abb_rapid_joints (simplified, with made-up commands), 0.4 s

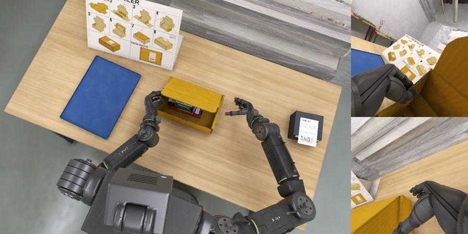R joints 45 49 -68 87 89 -27 63, 563 -140 924, -3 90 -44, 88 -18 -44, 81, tips 12 -10 103, 18 90 104, 4 89 105, -10 90 102, -23 85 87. L joints -8 13 -27 111 -59 -50 150, 505 148 937, 89 -37 -27, -38 -92 0, 0, tips 12 -30 104, 17 -43 106, 3 -42 104, -10 -44 102, -23 -44 91. Torso joints 808. Base. Camera 95 -60 2165, 26 9 -96, 37 -93 1
T_ROB_R: MoveAbsJ [45.2,49.4,-67.6,87.2,88.6,-27.0,63.2], v10, fine, tool0;
T_ROB_R: g_MoveTo 80.6;
T_ROB_R: Set_thumb [12.3,-10.4,103.2];
T_ROB_R: Set_index [17.9,89.5,104.1];
T_ROB_R: Set_middle [3.6,89.3,105.1];
T_ROB_R: Set_ring [-10.4,89.8,101.8];
T_ROB_R: Set_little [-23.0,84.9,87.4];
T_ROB_L: MoveAbsJ [-8.1,13.5,-27.5,110.8,-58.9,-49.9,149.6], v10, fine, tool0;
T_ROB_L: g_MoveTo 0.1;
T_ROB_L: Set_thumb [12.2,-29.8,104.0];
T_ROB_L: Set_index [17.4,-42.8,105.6];
T_ROB_L: Set_middle [3.2,-42.2,104.5];
T_ROB_L: Set_ring [-10.0,-43.5,101.7];
T_ROB_L: Set_little [-23.1,-43.5,91.4];
Set_torso [807.9];
Set_base [0.0,0.0,0.0];

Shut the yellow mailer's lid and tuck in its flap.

T_ROB_R: MoveAbsJ [50.7,27.6,-57.9,45.1,120.0,-57.3,25.7], v500, fine, tool0;
T_ROB_R: Set_thumb [12.4,-9.6,103.5];
T_ROB_R: Set_index [17.8,89.6,104.2];
T_ROB_R: Set_middle [3.7,89.4,105.1];
T_ROB_R: Set_ring [-10.4,89.9,101.8];
T_ROB_R: Set_little [-23.7,87.7,85.5];
T_ROB_L: MoveAbsJ [-8.0,13.7,-27.6,110.7,-58.2,-49.5,149.3], v10, fine, tool0;
T_ROB_L: g_MoveTo 0.0;
T_ROB_L: Set_thumb [12.6,-40.9,100.4];
T_ROB_L: Set_index [17.2,-34.9,102.0];
T_ROB_L: Set_middle [3.8,-38.1,102.5];
T_ROB_L: Set_ring [-9.9,-43.4,101.6];
T_ROB_L: Set_little [-23.0,-43.6,91.9];
Set_base [-0.1,-0.2,0.0];
